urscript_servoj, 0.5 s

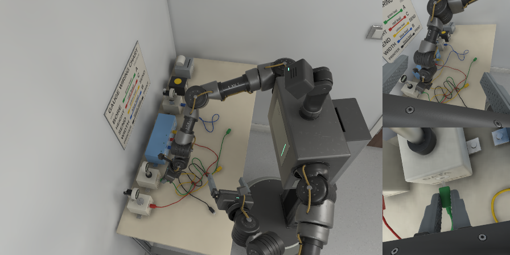R joints 82 -1 -124 70 -41 -26 0, 647 -19 879, 52 9 -85, -26 -93 -25, 15. L joints 57 71 -17 143 -48 28 -101, 359 191 1330, 17 -92 -36, -91 0 -43, 110. Torso joints 848. Base. Camera 415 605 2345, 5 -53 -85, -100 4 -8
servoj([1.4236, -0.0124, -2.1595, 1.2243, -0.7157, -0.4524, 0.0054]) # right
rq_move(220) # right
servoj([0.9884, 1.2325, -0.2970, 2.4928, -0.8433, 0.4876, -1.7556]) # left
rq_move(0) # left
set_torso([0.848])
set_base([0.000, 0.000, 0.0000])

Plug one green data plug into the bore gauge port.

servoj([1.4185, -0.0170, -2.1630, 1.1639, -0.6959, -0.4106, -0.0338]) # right
rq_move(255) # right
servoj([0.9893, 1.2286, -0.3008, 2.4868, -0.8478, 0.4878, -1.7614]) # left
set_base([0.000, 0.000, -0.0002])
